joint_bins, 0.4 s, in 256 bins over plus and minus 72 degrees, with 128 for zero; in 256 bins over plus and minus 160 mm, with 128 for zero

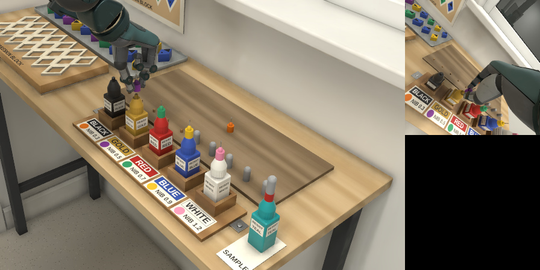R joints -10 42 120 -19 0, 563 103 135, 0 0 -100, 98 17 0, 3, tips 15 33 125, 16 58 126, 7 45 63. Torso joints 757. Camera 206 -633 606, 46 67 -58, 84 -53 6

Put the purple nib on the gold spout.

128 129 127 128 128 1 128 128 128 128 128 128 128 128 128 128
